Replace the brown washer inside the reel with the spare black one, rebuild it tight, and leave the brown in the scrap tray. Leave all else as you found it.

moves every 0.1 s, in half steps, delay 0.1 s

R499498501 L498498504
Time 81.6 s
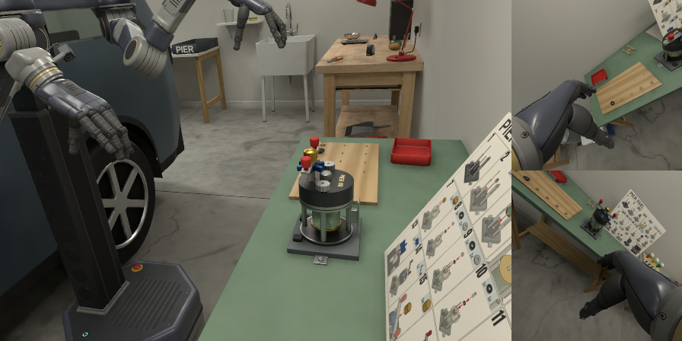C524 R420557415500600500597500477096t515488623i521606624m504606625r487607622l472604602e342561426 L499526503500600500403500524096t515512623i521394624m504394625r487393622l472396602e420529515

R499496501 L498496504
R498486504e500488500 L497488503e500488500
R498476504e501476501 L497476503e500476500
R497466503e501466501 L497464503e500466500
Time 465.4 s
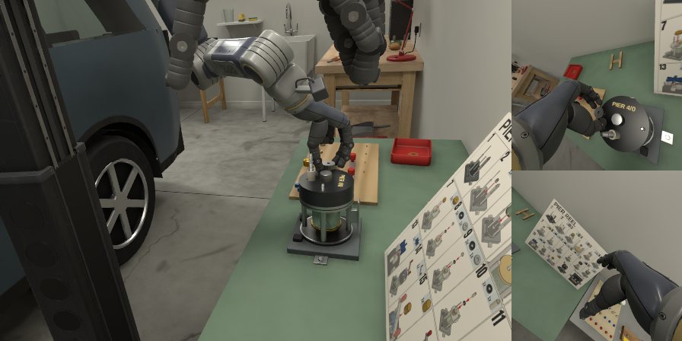C524 R501509312500600500600500492096t515488623i521606624m504606625r487607622l472604602e421513310 L529573415500600500417500444028t515475624i524432625m506432625r490460562l479460557e471530470

L494496500500470500500r500500502l500500502
Lr500500502l500500502
hold
hold
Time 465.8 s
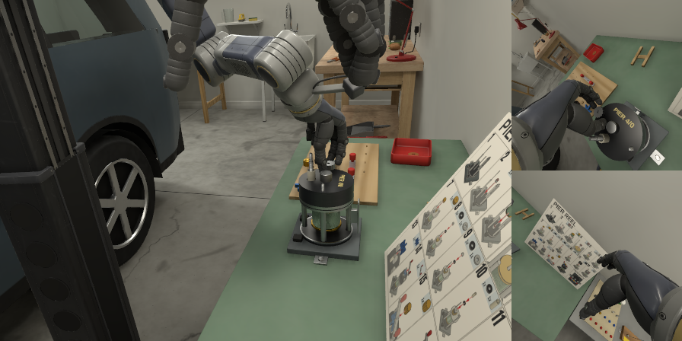C524 R500509312500600500600500492096t515488623i521606624m504606625r487607622l472604602e421513310 L528572414501600500440500420028t515475624i523432625m506432625r490460565l478461559e476527462

hold
Lt500495500i500504500m500505500
hold
L499500501t500495500i500504500m500505500
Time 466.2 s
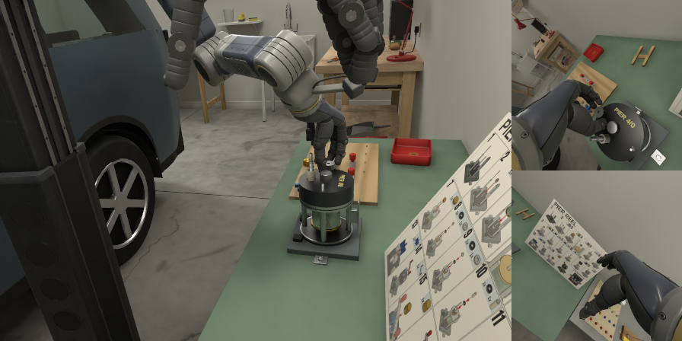C524 R500509312500600500600500492096t515488623i521606624m504606625r487607622l472604602e421513310 L528572414500600500439500421027t515474624i523433625m506433626r490460566l478461560e476527462

Lt500495500i500505500m500506500
Lt500501500m500501500
Lt500501500i500505500
Lt500495499i500501500m500504499
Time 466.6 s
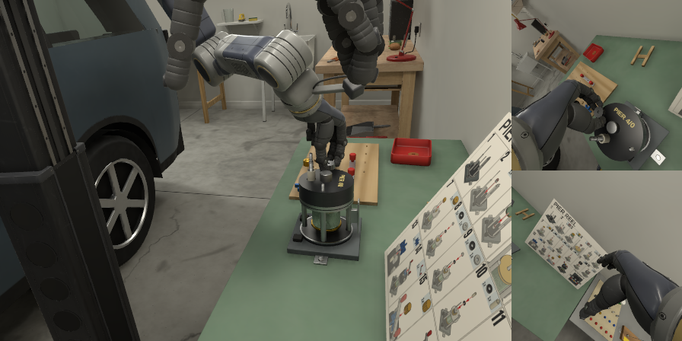C524 R500509312500600500600500492096t515488623i521606624m504606625r487607622l472604602e421513310 L528572414500600500439500421020t515472625i524438626m506437626r490460566l478461560e476527462

Lt501488497i500502499m500506498r500500498l501500498
Lt501486496i499503498m500507497r500500497
Ll501500497
L499498501500518500500t501488497i499504499m500507497r500500497l501500497
L500498503500560500500t501489497r500500497
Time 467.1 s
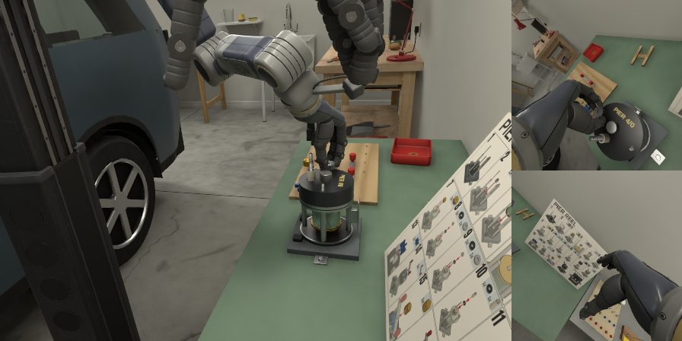C524 R500509312500600500600500492096t515488623i521606624m504606625r487607622l472604602e421513310 L528572414500600500439500421017t515470624i524438625m506437626r490460563l479461558e476527462

L498500504500594500500r500500497l500500498e447526575
L498500504500608500500t500488497r500500497l500500498
L498500504500610500500t500486496i499505498m500507497l500500498
L497500503500606500500t499485495i499506498m499508497r500499497l500499498e419516544
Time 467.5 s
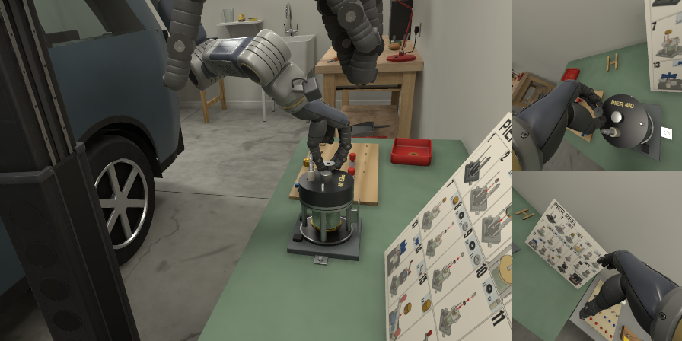C524 R500509312500600500600500492096t515488623i521606624m504606625r487607622l472604602e421513310 L528572414499600500405500469017t517470624i523439625m506438625r491460560l479461555e465532475

L499500501500602500500t499484495l500499498
L499498501499600499500e484496542
L500498503499600499500t498485496m500508497r499499499l500499499
L500500503500600500500l500499499
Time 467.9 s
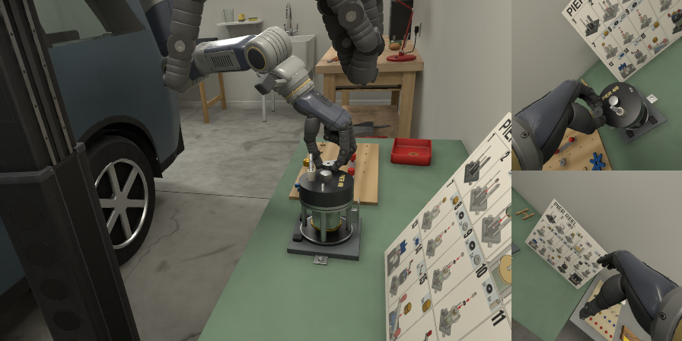C524 R500509312500600500600500492096t515488623i521606624m504606625r487607622l472604602e421513310 L528572414500600501411499545016t516470624i523439625m505438626r491459557l479460552e454534484

L500500503499598501500
L501498504499572501500r500499499l500499499
L500498503499532501500
hold
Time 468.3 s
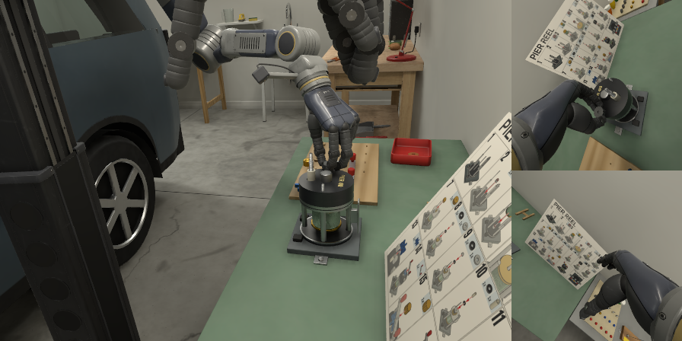C524 R500509312500600500600500492096t515488623i521606624m504606625r487607622l472604602e421513310 L528572414500600501458500591016t516470625i523439625m506438626r490458556l478458551e469524497

hold
Lt498485495m500507497r500499500
L501498501500498500500t499493498i500503499m500504499
L500500503500490500500t500501500i500499500m500500499r500501500
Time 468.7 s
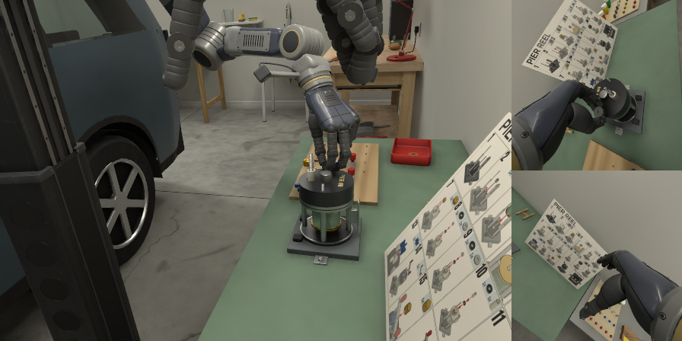C524 R500509312500600500600500492096t515488623i521606624m504606625r487607622l472604602e421513310 L528572414500600500460500592016t516470625i523439625m506438626r490458556l478458551e470524498

L500500503500456500500t500501500i500498500m500498500r500501500
L500500503500420500500t500502500i500497500m500497500
L499498501500402500500t500503500i500496500m500496500
L497498500500396500500t500504500i500495500m500495500r500501502l500501502
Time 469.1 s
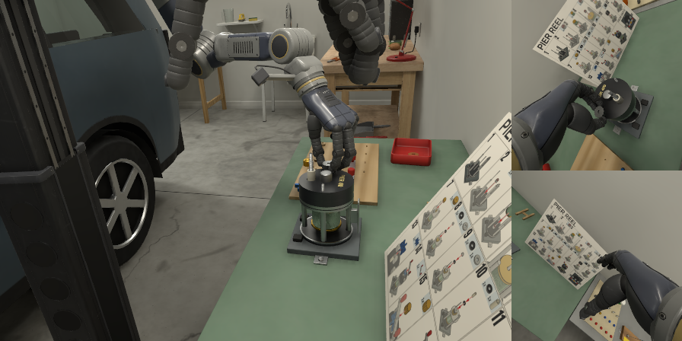C524 R500509312500600500600500492096t515488623i521606624m504606625r487607622l472604602e421513310 L529573414500600500434500575021t516472625i524436625m506436626r490458556l478458551e461529492

L496500501500396500500i500496500r500501506l500501503e485516441
L496502501503398500500t499501500i500498500l501502506
L500502503503398500500l500501504
L501500501501394499500r500500502l500500503
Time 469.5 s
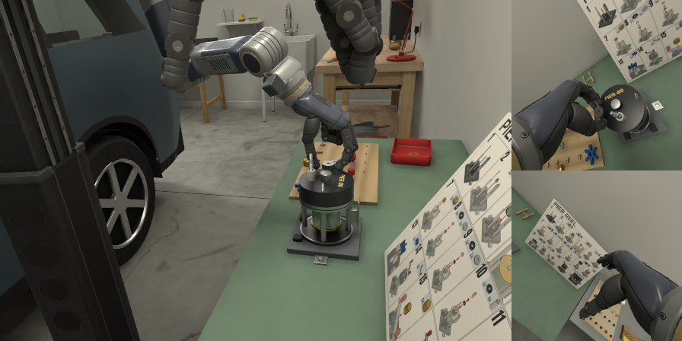C524 R500509312500600500600500492096t515488623i521606624m504606625r487607622l472604602e421513310 L528573414499600500400499508029t516476625i524432625m506431626r490459561l478459554e456534480

L500496500500390497500t500499499r500500502l500500502e591470434
L497496500501390499500
L496496498500414500500t500499500r500500502
L493498498500458500500r500500502l500500501
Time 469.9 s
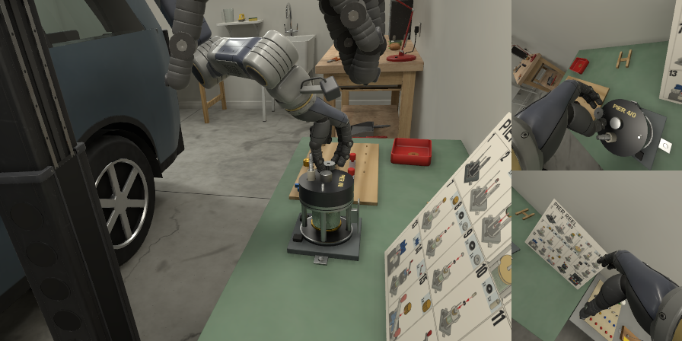C524 R501509312500600500600500492096t515488623i521606624m504606625r487607622l472604602e421513310 L529573415500600500426500433029t515475624i524432625m506431626r490459563l478460558e473529467

hold
Lr500500502
L498498504l501501501
hold
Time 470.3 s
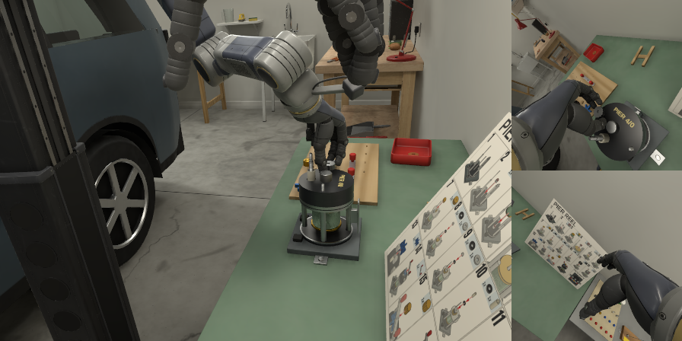C524 R500509312500600500600500492096t515488623i521606624m504606625r487607622l472604602e421513310 L528572414501600500439500420028t515474625i524432625m506431626r490459565l478460559e476527462

Lt500495500i500504500m500505500
Lm500506500
Lt500495500i500504500m500506500
Lt500500499i500505500m500506499
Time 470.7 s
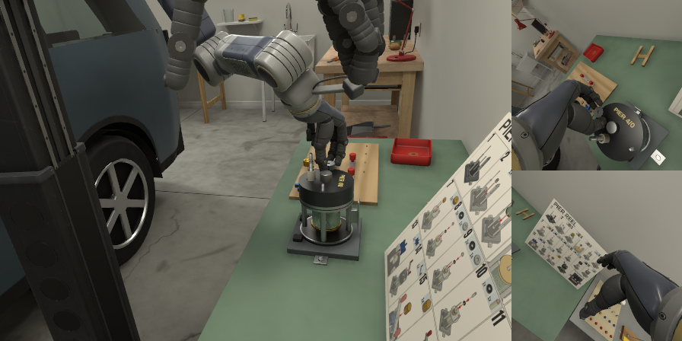C524 R500509312500600500600500492096t515488623i521606624m504606625r487607622l472604602e421513310 L528572414500600500439500421021t515471625i524435625m506436626r490459566l479461559e476527462

Lm500501499
Lt500498499i499500500m500502499
Lt501492499i499501500m500503499r500500499
L499498501t501487497i499503498m500505498r500500497l500500497
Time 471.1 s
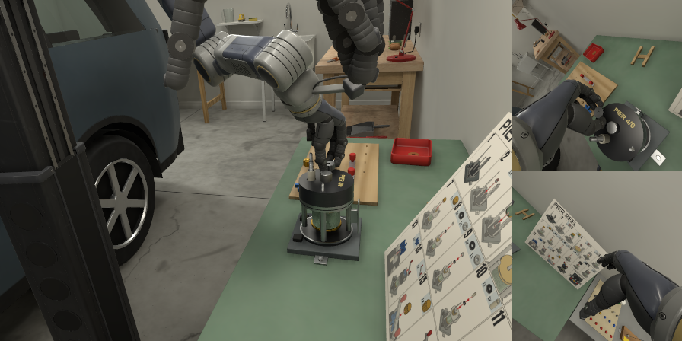C524 R500509312500600500600500492096t515488623i521606624m504606625r487607622l472604602e421513310 L528572414500600500439500421020t515472624i524437626m506437625r490459566l479461559e476527462

L499498501500508500500l501500497
L500500503500546500500i500504498m500506498r500500497
L501500504500588500500i500505499r500500497l501499497e454524569
L498500504499606501500t501488497
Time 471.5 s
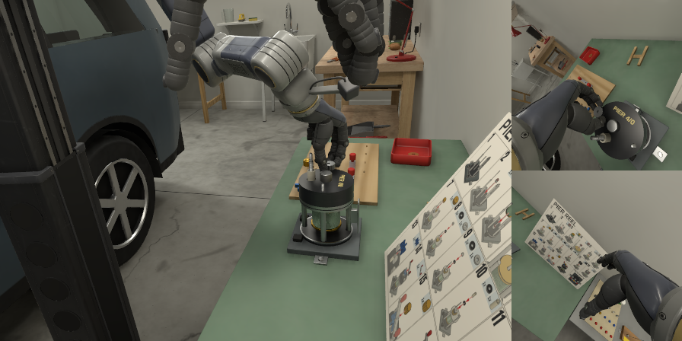C524 R500509312500600500600500492096t515488623i521606624m504606625r487607622l472604602e421513310 L528573414500600500428500430018t515470624i523437625m506438625r490460563l479461557e474528465

L497500503499608501500t501486496i499505499r500500497l500500498
L499500501500604500500t500485496m500506498r499500497l500500498e418518547
L499500501500600497500i499506498l500500498
L499498501499598499500r500499497l500499498e464502535
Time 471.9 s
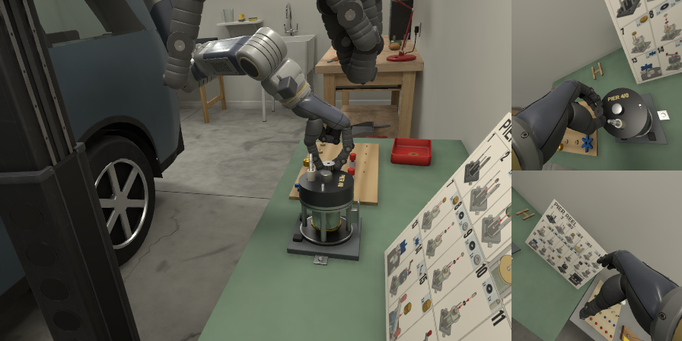C524 R500508313500600500600500492096t515488623i521606624m504606625r487607622l472604602e421513310 L528573414499600500400499502017t516470624i524437625m506439625r490460560l479460554e457534479

L500498500499600499500
L499500501499602499500
L499500501500602500500t499485496r499499499l500499499
L500498503500586500500e592444563
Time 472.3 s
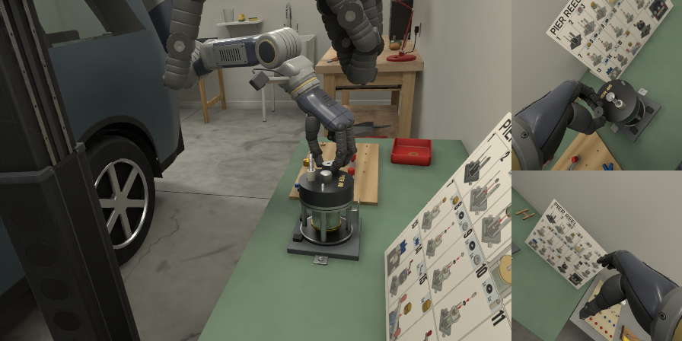C524 R500509312500600500600500492096t515488623i521606624m504606625r487607622l472604602e421513310 L528573414500600500428500570017t516470624i524438625m506439625r490459557l479459552e458531489

L500498503499546501500
Lr500499499
L499498501
hold
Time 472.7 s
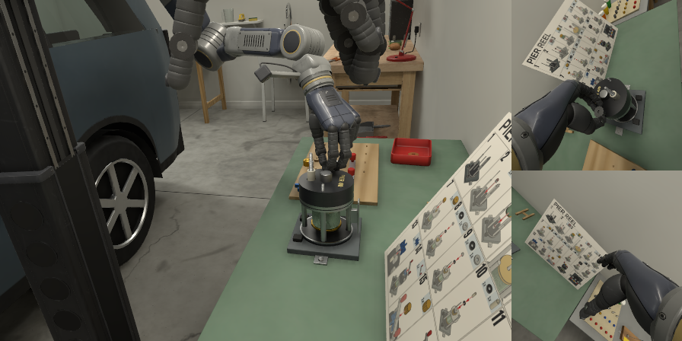C524 R500509312500600500600500492096t515488623i521606624m504606625r487607622l472604602e421513310 L528572414500600500460500592017t516470624i524438625m506439625r490458557l478458551e469524498

Lt499491497i499504499m500504498
L499498501500498500500t500499500i500501500m500501500
L499500501500482500500t500501500i500499500m500499500
L499500501500444500500t500502500i500497500m500497500
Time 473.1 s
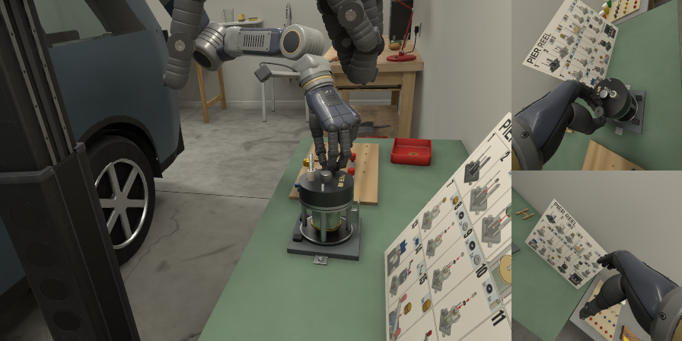C524 R500509312500600500600500492096t515488623i521606624m504606625r487607622l472604602e421513310 L528572414500600500460500592018t516471624i524437625m506439626r490458556l478458551e469524497

L499500501501414499500t500503500i500496500m500496500
L497498500501402499500t500503500i500496500m500496500
L497498500500398500500t500503500i500499500
L496500501500398500500t500501500i500499500m500497500r500501502l500501502e495512450
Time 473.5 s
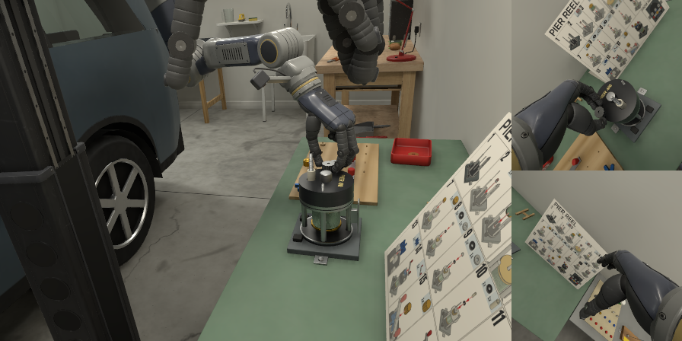C524 R500509313500600500600500492096t515488623i521606624m504606625r487607622l472604602e421513310 L529572414500600500418500557025t516474625i524433625m507435626r490458556l478458551e455533487

L497502503503400500500r500502506l500502505
L501502504501396499500t499499500r500500505l500501504
L503498503500392497500r500501503
L499496501501390499500i499499500r500500502l500500502e590470432
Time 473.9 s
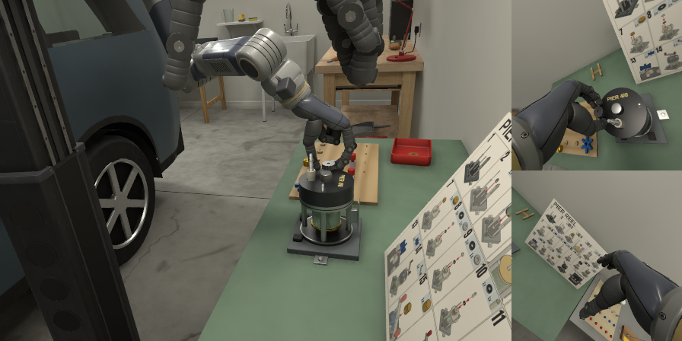C524 R500509312500600500600500492096t515488623i521606624m504606625r487607622l472604602e421513310 L528573414499600500401499484028t516475625i524433625m507432626r490459561l478460555e461533477

L497496500500392500500r500500502
L496496498500424500500r500500502
L494498500501468501500r500500502l501500502
Lr500500502
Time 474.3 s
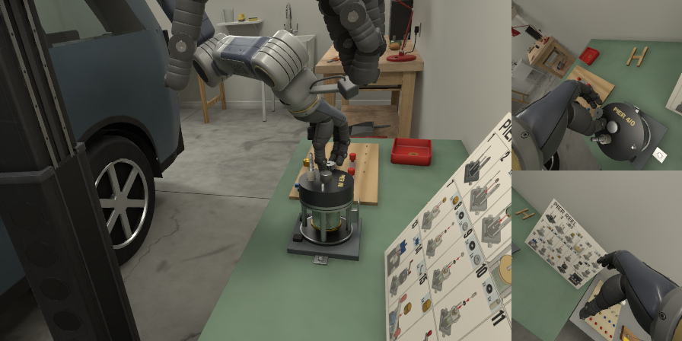C524 R500509312500600500600500492096t515488623i521606624m504606625r487607622l472604602e421513310 L529572414500600500437500423028t515475625i523432625m507432626r490459563l478460557e475528463

L497498506500500500500r500500502
Lt500497499i500501500m500503499r500501502l500501501
L499500501500500500500t500494499i500504500m500506499
Lt500495500m500506500
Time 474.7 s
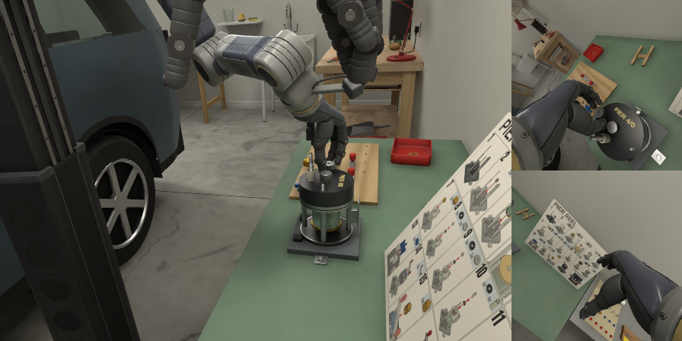C524 R500509313500600500600500492096t515488623i521606624m504606625r487607622l472604602e421513310 L528572414500600500439500421027t515474625i523432625m507432626r490459566l479460559e476527462

Li500504500m500505500
Lt500502500i500504500m500499500
L498498504i500504500
Li500504500
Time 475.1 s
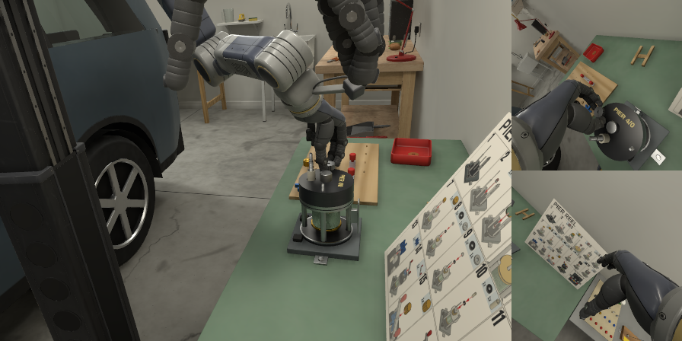C524 R500509312500600500600500492096t515488623i521606624m504606625r487607622l472604602e421513310 L528572414500600500439500421020t515471625i523437625m507436626r490460566l478461559e476527462

Lt500497500i500500499m500502500
Lt501492499i500501499m500504499r500499498l501500499
Li500502499r500500497l501499497
Lr500500497
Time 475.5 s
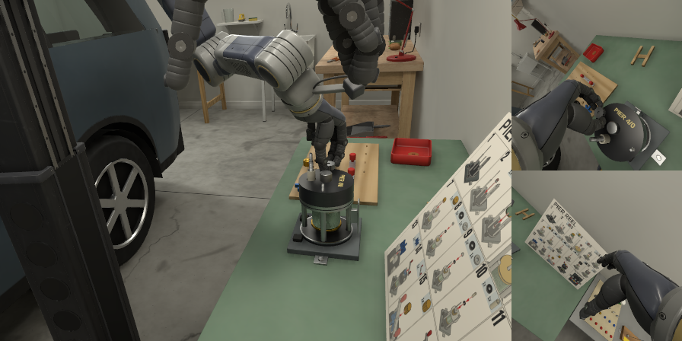C524 R500509312500600500600500492096t515488623i521606624m504606625r487607622l472604602e421513310 L528572414500600500439500421019t515471624i524438625m507437625r490460566l478461559e476527462

L500500503500532500500t501493498i499504499m499504498r500500497l501500497
L500500503500578500500t501491498m499505498r500500497l500500498e462522562
L498500504500604500500t500490497i499504499r500500497l500500498
L497500506499610501500t500489497r500500497l500499498
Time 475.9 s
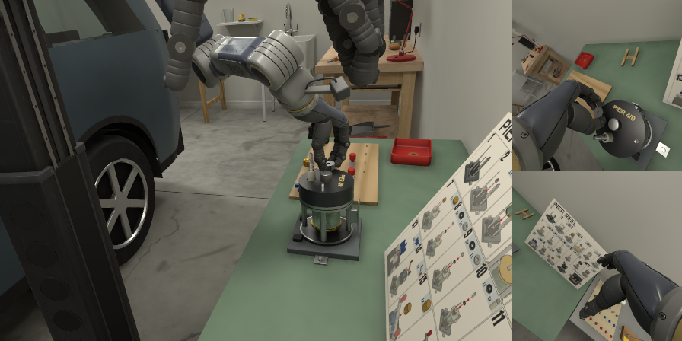C524 R500509312500600500600500492096t515488623i521606624m504606625r487607622l472604602e421513310 L529572414500600500420500440017t516471624i523439625m506438625r490460562l479461555e472529468

L496500504500606500500t499487496i499505498m500504498r500500497l500499498e412520552
L497500503499600499500t498487496i499506498m500505498l500499498
L500498503499598499500r500499498l500499498
L500498503499600499500e496492544
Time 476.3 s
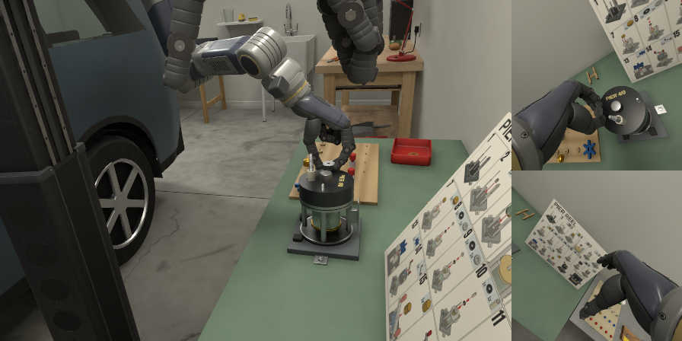C524 R500509312500600500600500492096t515488623i521606624m504606625r487607622l472604602e421513310 L528572414499600500403499524017t516469624i523438625m506437625r490460558l478459553e452534481

L500498503499600499500
L501500504500600500500r499499499l500499499
L501500504499594501500
L501498504499558501500
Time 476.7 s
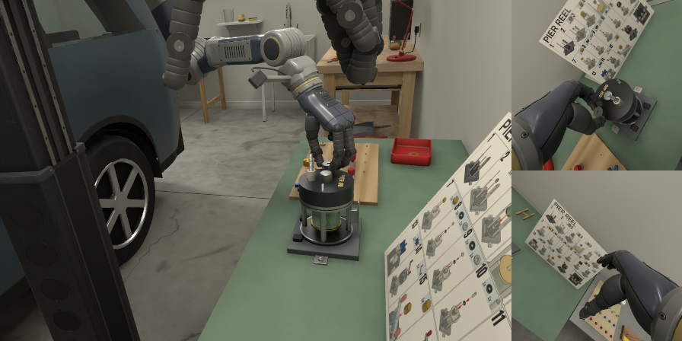C524 R500509312500600500600500492096t515488623i521606624m504606625r487607622l472604602e421513310 L528573414500600501438499578017t516470624i523439625m506438625r490459557l478458551e461529492

L503496503499520501500t498488496r500499499
L500498503500504500500
L500498503
Lt498491498i499504499m500504499
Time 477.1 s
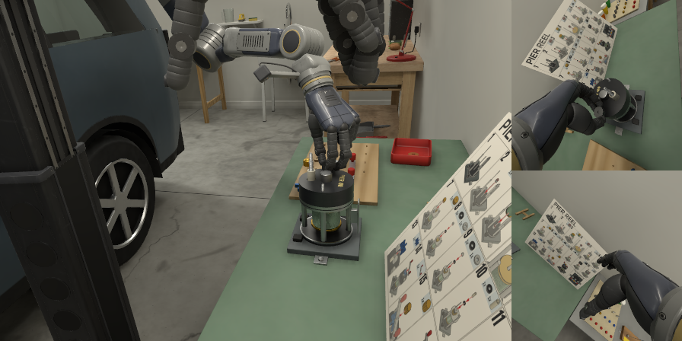C524 R500509312500600500600500492096t515488623i521606624m504606625r487607622l472604602e421513310 L528572414500600501461500592017t515470624i523439625m506438625r490458556l478458551e468525497

L503498503499496501500t500497500i500501500m500502500
L503498503500488500500t501501500i500499500m500499500
L500500503500456500500t501502500i500498500m500498500
L500500503500420500500t500503500i500496500m500496500
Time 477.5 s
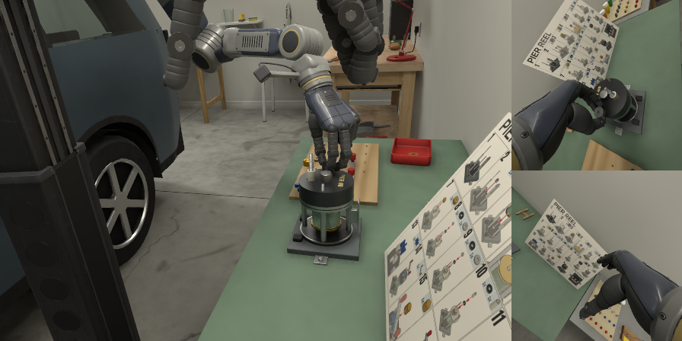C524 R500509312500600500600500492096t515488623i521606624m504606625r487607622l472604602e421513310 L528572414500600500457500590019t516471624i524438625m506437625r490458556l478458551e468525496

L499498501500402500500t500502500m500497500
L497498503500400500500
L496500501500402500500e486514448
L496502501503402500500r500500501
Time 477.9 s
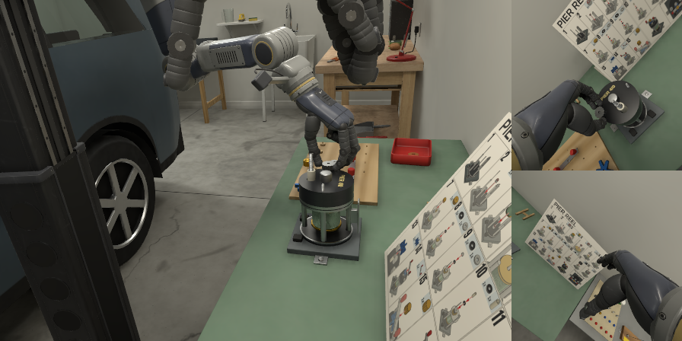C524 R500509312500600500600500492096t515488623i521606624m504606625r487607622l472604602e421513310 L529572414499600500411500545025t516474624i524435625m506434625r490458556l478458551e452534483

L500502503503402500500t499500500i500499500m500499500r500501502l500501501
L500500503501396499500t499501500i500498500r500502506l500502503
L500496503500392497500m500499500r500501504l501502506e594472440
L499496499500390497500m500499500r500501503l501501503
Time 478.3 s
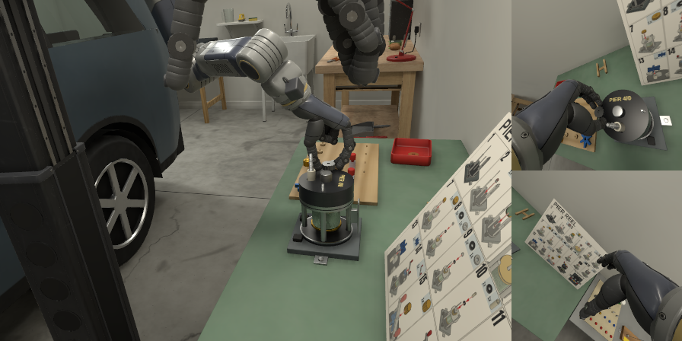C524 R500509312500600500600500492096t515488623i521606624m504606625r487607622l472604602e421513310 L528573415499600500404499472026t515474624i524434625m506433625r490459559l478459552e463532475

L496496498500408500500r500500502l500500502
L494496497501450501500r500500502l500500502
L497498503r500499503
L497500506499498501500i500499500r500500502
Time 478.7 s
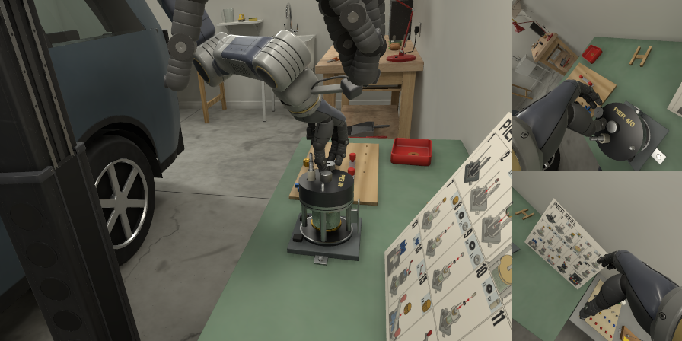C524 R500509312500600500600500492096t515488623i521606624m504606625r487607622l472604602e421513310 L528572414500600501438501421028t515475624i524432625m506432625r490460562l478460556e476527462

Lr500500502l500500502
Lt500495500i500504500m500505500r500501502l501501502
Li500504500
Lt500495500m500505500r500500501
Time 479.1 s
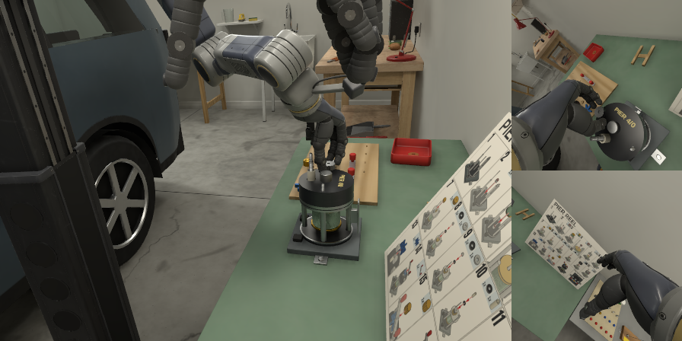C524 R500509313500600500600500492096t515488623i521606624m504606625r487607622l472604602e421513310 L528572414500600500439500420026t515474624i524432625m506433625r490460565l478460559e476527462

Lt500501500i500504500m500505500
Lm500502500
Li500502500m501500500
Lt501494499m500502499r500500499
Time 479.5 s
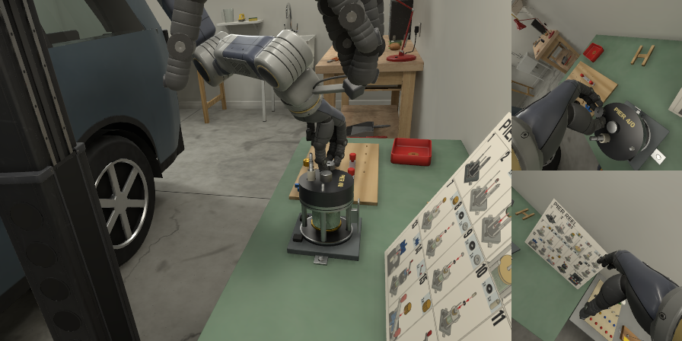C524 R500509312500600500600500492096t515488623i521606624m504606625r487607622l472604602e421513310 L528572414500600500439500421020t515472624i524437625m506438626r490460566l479461560e476527462

L499500501t501488498i499503499m500505498r500500497l500500498
L499500501500518500500l501500497
L500500503500560500500i499505499m500506498r500500497
L498500504500594500500t501489497i499506498r500500497l501499497e445526574
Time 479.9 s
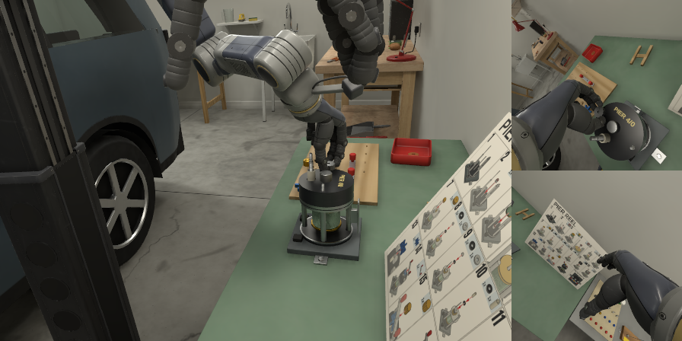C524 R500509312500600500600500492096t515488623i521606624m504606625r487607622l472604602e421513310 L528572414500600500435500424018t515470624i523437625m506438625r490460564l479461558e475528463

L498500504500608500500t501488496r500500497
L497502503500610500500t501486496i499506498m500506498r500500497l500500498
L497500503499604499500t500485496r500500497l500500498e414518540
L499498501499598499500t499486496i499507498l500500498
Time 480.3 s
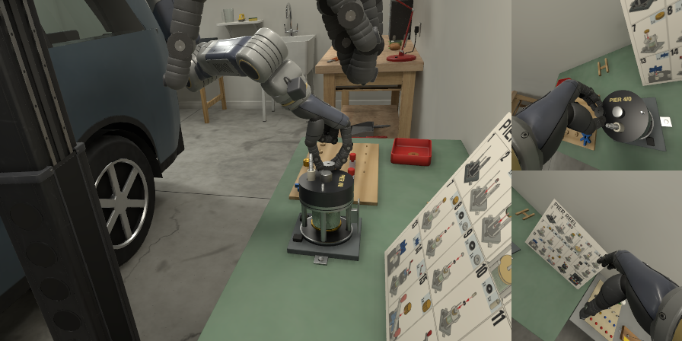C524 R500509313500600500600500492096t515488623i521606624m504606625r487607622l472604602e421513310 L528573414499600501401499489017t516470624i523437625m506439625r490460561l479460555e460533477

L500498500499596499500m499507497r500499497l500499498e482496540
L499500501499596499500e529480562
L499500501499598499500
L497500503499598501500r499499499l500499499
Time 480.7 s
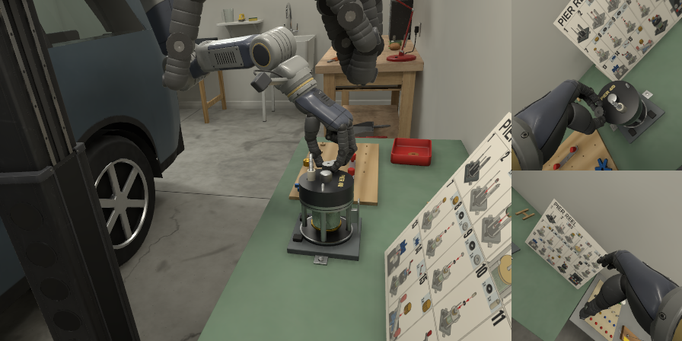C524 R500509312500600500600500492096t515488623i521606624m504606625r487607622l472604602e421513310 L528572414500600501424500565017t515470624i523437625m506439625r490459557l479460552e460530491

L500500503499578501500
L500498503500540500500
Lm500506498r500498499
hold
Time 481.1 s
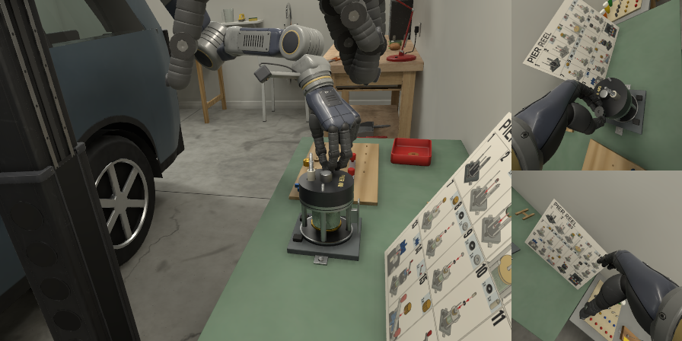C524 R501509312500600500600500492096t515488623i521606624m504606625r487607622l472604602e421513310 L528572414500600500460500592017t516470624i523437625m506440625r490459557l478459551e470523498

Lt498490498i500505499m500504499
Lt499495499i500503499m500502499
L499500501499496501500t500499500i500501500m500501500r500501500
L499500501500478500500t500501500i499499500m500499500
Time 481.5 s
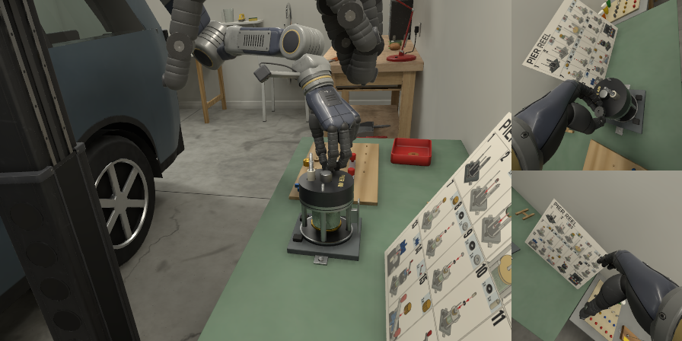C524 R500509312500600500600500492096t515488623i521606624m504606625r487607622l472604602e421513310 L528572414500600500460500592017t515470625i524437625m506439626r490457556l478459551e470523498

L497500503500440500500t500502500i499497500m500498500
L496500501500410500500t500503500i500496500m500496500
L497498500500400500500t501503500i500496500
L497498500501396499500i500498500m500497500
